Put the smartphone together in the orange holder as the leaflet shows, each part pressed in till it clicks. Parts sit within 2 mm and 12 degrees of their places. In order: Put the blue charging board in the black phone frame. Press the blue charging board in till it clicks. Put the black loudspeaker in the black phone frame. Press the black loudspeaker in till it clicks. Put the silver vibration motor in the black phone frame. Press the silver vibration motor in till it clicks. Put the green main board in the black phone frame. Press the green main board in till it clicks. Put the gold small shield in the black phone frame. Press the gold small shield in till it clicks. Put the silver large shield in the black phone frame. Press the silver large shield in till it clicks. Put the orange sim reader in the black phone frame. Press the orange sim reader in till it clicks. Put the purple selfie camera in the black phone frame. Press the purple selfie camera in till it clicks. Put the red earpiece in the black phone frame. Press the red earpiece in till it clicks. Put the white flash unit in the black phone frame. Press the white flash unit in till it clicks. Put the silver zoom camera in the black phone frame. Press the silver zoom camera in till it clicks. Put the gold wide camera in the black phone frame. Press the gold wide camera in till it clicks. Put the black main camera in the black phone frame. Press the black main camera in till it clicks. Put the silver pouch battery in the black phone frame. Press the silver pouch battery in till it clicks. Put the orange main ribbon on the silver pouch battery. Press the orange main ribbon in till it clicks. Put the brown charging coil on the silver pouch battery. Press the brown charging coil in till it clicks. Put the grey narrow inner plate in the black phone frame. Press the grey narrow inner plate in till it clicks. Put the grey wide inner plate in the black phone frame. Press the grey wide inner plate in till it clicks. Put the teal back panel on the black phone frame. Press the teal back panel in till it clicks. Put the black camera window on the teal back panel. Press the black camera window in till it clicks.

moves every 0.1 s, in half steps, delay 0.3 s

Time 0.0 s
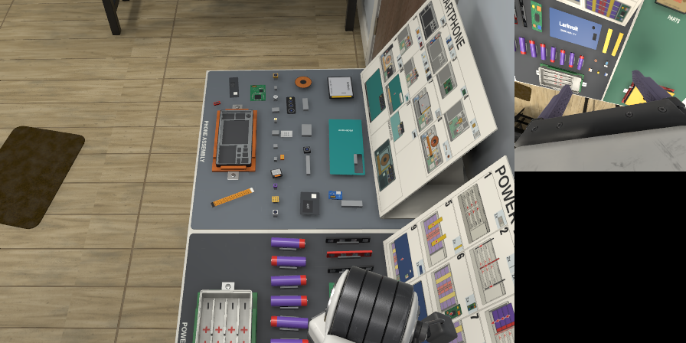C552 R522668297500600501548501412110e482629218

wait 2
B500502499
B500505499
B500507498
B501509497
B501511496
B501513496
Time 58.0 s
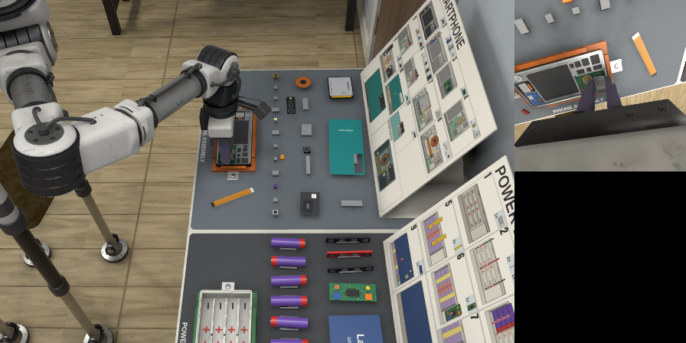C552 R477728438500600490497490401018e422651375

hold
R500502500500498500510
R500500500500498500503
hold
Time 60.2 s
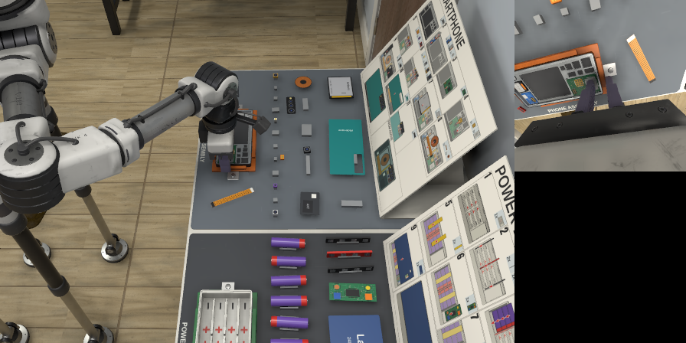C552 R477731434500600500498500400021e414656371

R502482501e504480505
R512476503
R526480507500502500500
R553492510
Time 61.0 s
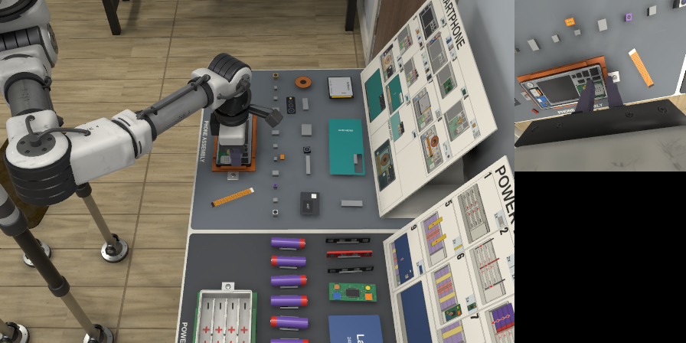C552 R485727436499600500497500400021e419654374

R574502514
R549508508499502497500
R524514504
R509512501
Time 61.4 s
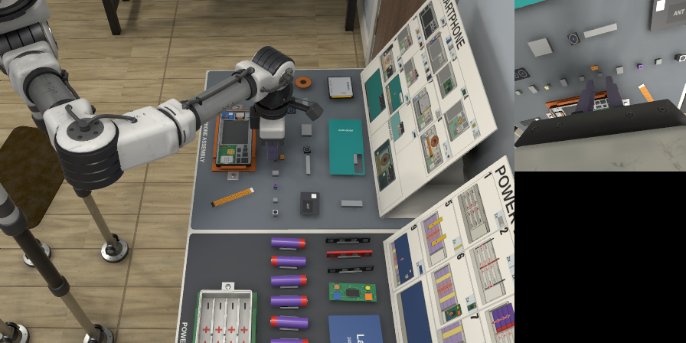C552 R506727440499600500497500400021e437656383

R502504501500500500500
hold
hold
hold
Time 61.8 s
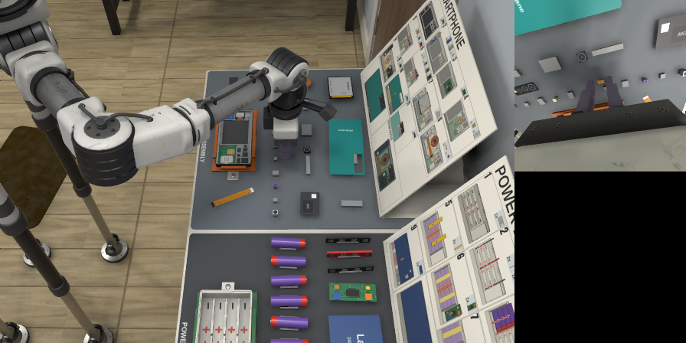C552 R509729441500600500496500400021e439658384

R500510500
R500518500
R500522500
R502516501
R502510501
R500506500
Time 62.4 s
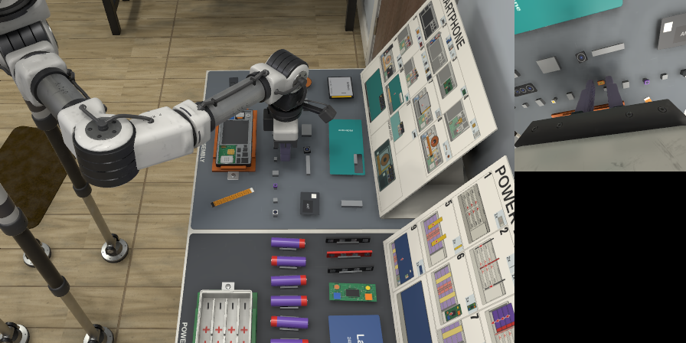C552 R509731441500600500496500400021e439659384

hold
hold
R500500500500500500488
hold
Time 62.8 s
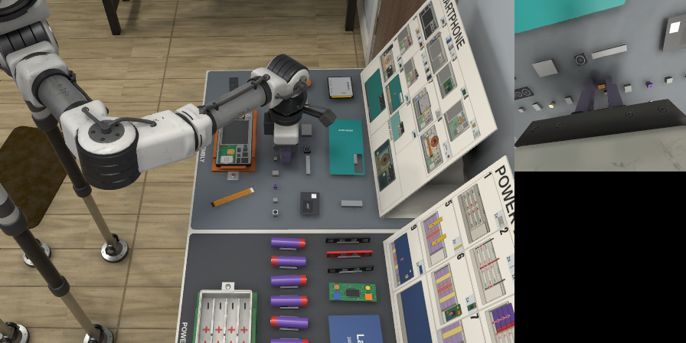C552 R509733441500600500496500400021e440660385

hold
hold
hold
hold
R500488500500500500497e498488499
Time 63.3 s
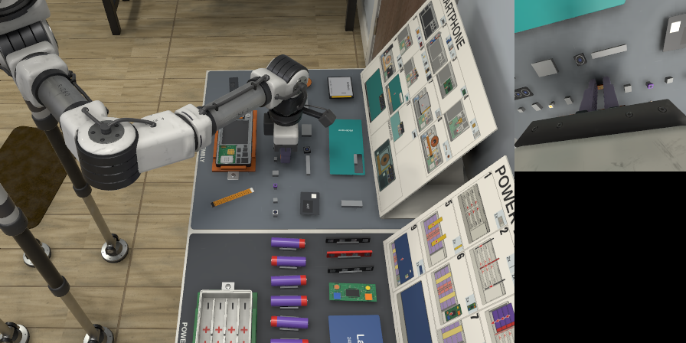C552 R509734441500600500496500400012e440661385

R494478501e495482497
R476470504e485478490
R454470508e473480483
R432478513e465478480
R419492515500498500500
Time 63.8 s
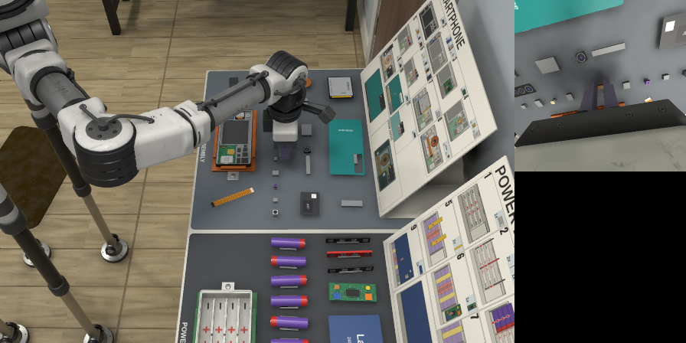C552 R508731441500600500496500400012e439658384

R422500514
R435502513
R457506508
R478510505
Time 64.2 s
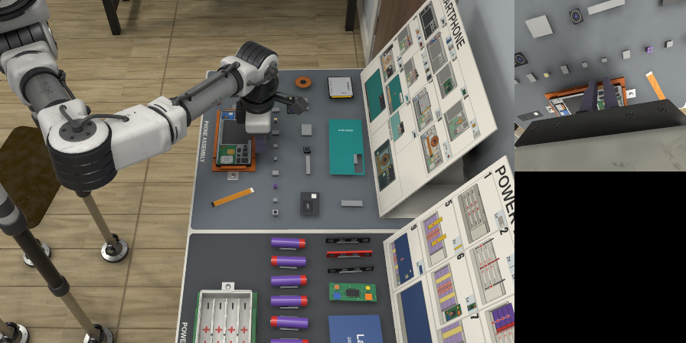C552 R492727444501600500497500400012e430654379

R492508502
hold
hold
hold
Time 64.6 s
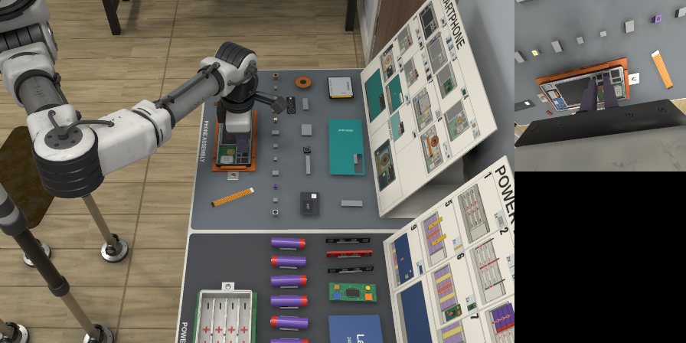C552 R486728445500600500497500400012e427655377

hold
R498506499
R497512501500502500500
R497514501
R500510500
hold
R500502500500500500510
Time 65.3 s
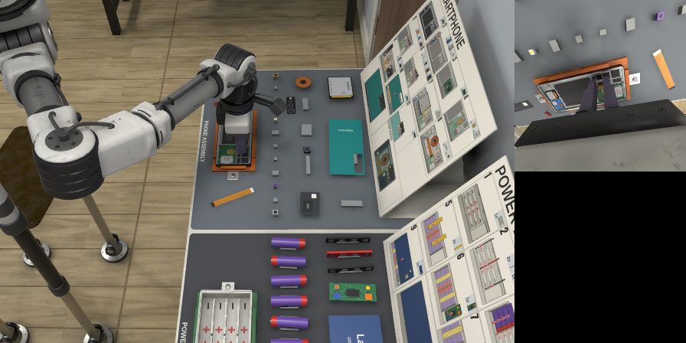C552 R485730445500600500496500400012e427656377

R500502500500500500503
hold
hold
hold
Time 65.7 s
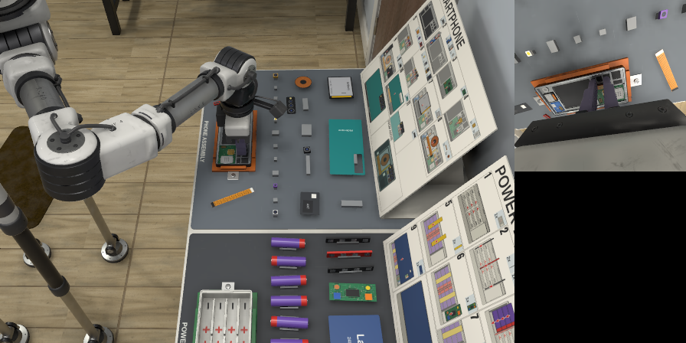C552 R485731445500600500496500400012e427657377

hold
hold
hold
R500494500
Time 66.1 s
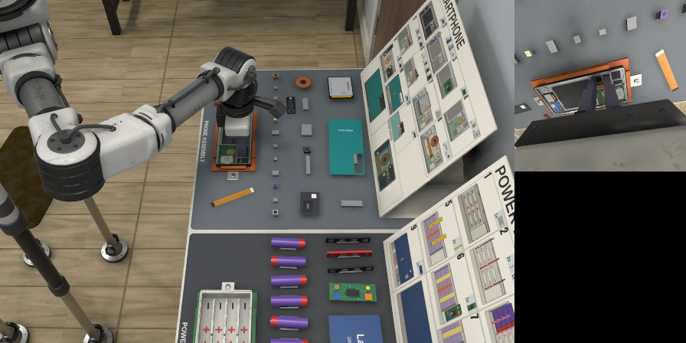C552 R485731445500600500496500400015e427657377

R498488499e499484502
R493490488e487488494
R490498479e481496493
R492504483
R497508493
R500508500
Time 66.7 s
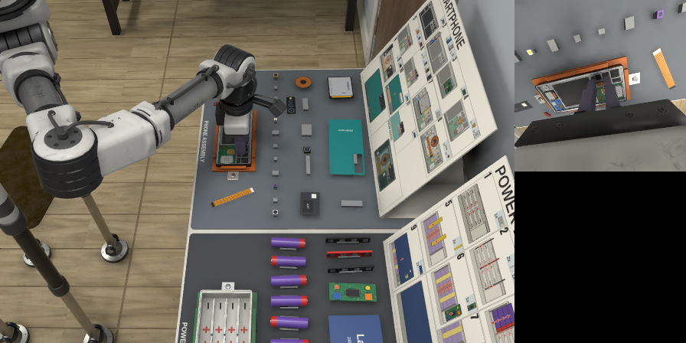C552 R485730444500600500496500400015e426655377

R499512502
R499516502
R499520502
hold
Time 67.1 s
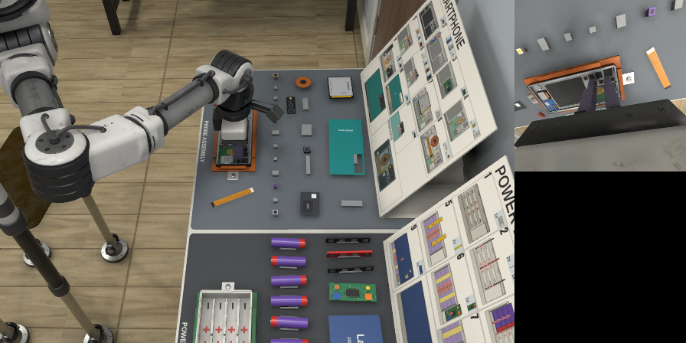C552 R484730442500600500496500400015e424655376

hold
R500504500
R500490500
R506480494
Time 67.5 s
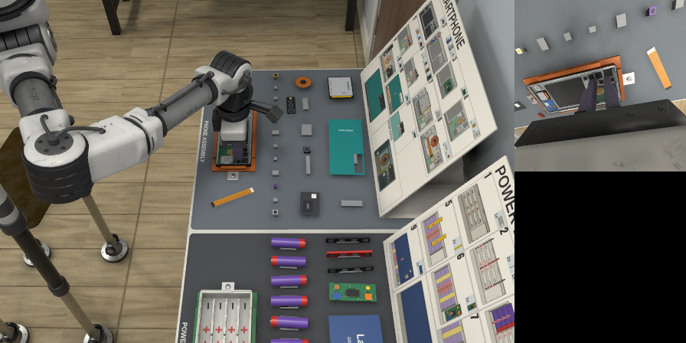C552 R484731442501600500496500400015e424656376

R514476485
R529488466499502502500
R545498448499504502500e500496500
R557500437500506500500
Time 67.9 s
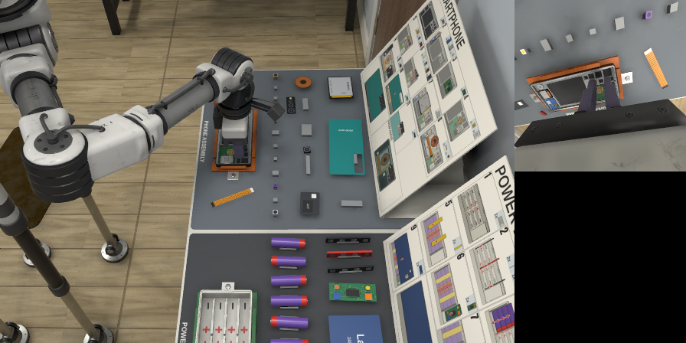C552 R485728441500600500496500400015e424655376

R561498432
R555500438500504500500
R546502447
R531508467e509504504
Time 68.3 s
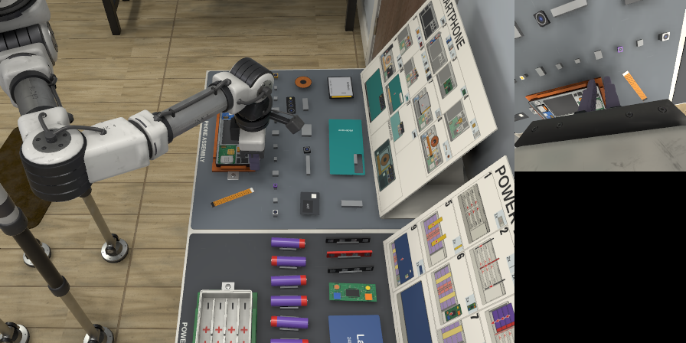C552 R496727428500600500493500400015e424655376

R515512484e502498501
R504510493e502500501
hold
hold
